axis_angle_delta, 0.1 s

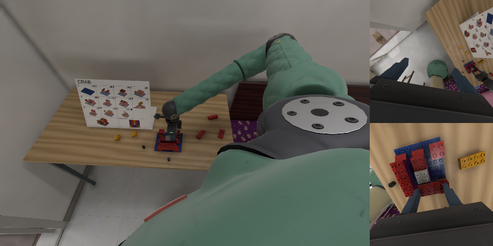R 512 -289 795, 0 0 -100, 74 -67 0, 56. L 734 323 1314, 0 0 -100, 0 -100 0, 110. Head -39 54. Camera 119 -46 1551, 44 -37 -82, -63 -78 1

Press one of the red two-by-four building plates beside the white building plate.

right position: 0.0 -0.1 -0.8; gripper: 4.7
left position: 0.0 0.0 0.0; rotation: 0.82 -0.58 -0.03 0.1
head: 0.1 0.0
